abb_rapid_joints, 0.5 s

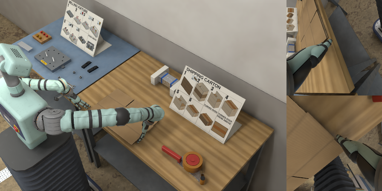R joints 73 51 -114 50 -60 95 -122, 451 -308 77, -24 88 -42, -39 -48 -78, 25, tips 46 87 63, 22 120 81, 3 129 86. L joints 17 39 -46 115 52 -84 10, 356 157 12, 15 36 -92, -43 86 27, 25, tips 46 -87 63, 22 -120 81, 3 -129 85. Torso joints 373. Base. Camera -325 -1251 1643, 46 51 -73, 70 -71 -5
T_ROB_R: MoveAbsJ [72.9,51.4,-113.8,49.8,-60.4,95.0,-122.4], vmax, fine, tool0;
T_ROB_R: g_MoveTo 25.0;
T_ROB_R: Set_thumb [46.2,87.1,62.6];
T_ROB_R: Set_index [22.4,120.4,81.0];
T_ROB_R: Set_middle [3.2,128.9,85.9];
T_ROB_L: MoveAbsJ [17.3,39.3,-45.5,115.1,52.0,-83.8,9.8], vmax, fine, tool0;
T_ROB_L: g_MoveTo 24.8;
T_ROB_L: Set_thumb [46.4,-87.4,62.5];
T_ROB_L: Set_index [22.0,-120.2,81.2];
T_ROB_L: Set_middle [2.6,-129.3,85.2];
Set_torso [373.1];
Set_base [0.0,0.0,0.0];

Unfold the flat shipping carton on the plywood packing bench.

T_ROB_R: MoveAbsJ [72.3,49.6,-113.5,48.0,-60.2,95.0,-122.3], vmax, fine, tool0;
T_ROB_R: g_MoveTo 24.7;
T_ROB_R: Set_thumb [46.2,87.0,62.7];
T_ROB_R: Set_index [22.1,119.8,81.7];
T_ROB_L: MoveAbsJ [17.5,39.2,-45.7,114.9,52.2,-84.3,9.9], vmax, fine, tool0;
T_ROB_L: g_MoveTo 24.2;
T_ROB_L: Set_thumb [46.2,-86.9,62.5];
T_ROB_L: Set_index [23.0,-120.1,82.3];
T_ROB_L: Set_middle [4.3,-129.1,85.4];
